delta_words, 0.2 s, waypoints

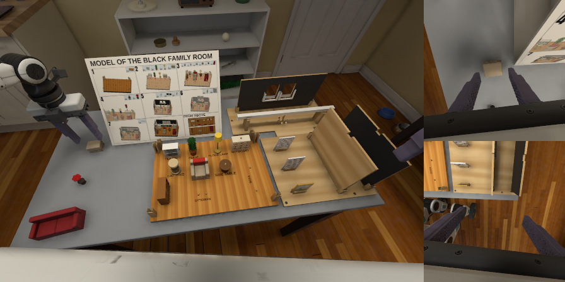R 418 275 173, 0 100 0, 100 0 2, 128. L -429 493 372, 0 100 0, 98 0 21, 62. Base. Head 2 54. Camera 562, 0 81 59, 100 0 0

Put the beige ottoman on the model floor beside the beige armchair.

R right 0 L left 4 down 13 away 2 tipaway 0 B500500500
